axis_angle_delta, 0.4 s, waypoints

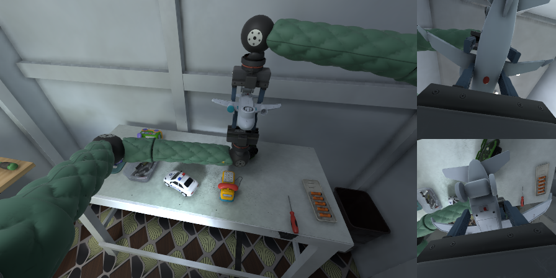R 694 -28 402, 2 1 -100, 0 -100 -1, 76. L 650 -28 397, 0 0 100, 0 100 0, 51. Base. Head 9 39. Camera 149 13 684, 76 13 -64, 16 -99 0

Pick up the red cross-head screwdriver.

right position: -0.1 0.0 1.3; rotation: -0.83 0.32 -0.45 0.4
left position: -0.1 0.1 0.1; rotation: -0.15 0.12 -0.98 0.1; gripper: 4.1
base: 0.0 0.0 0.0
head: 0.4 -0.6
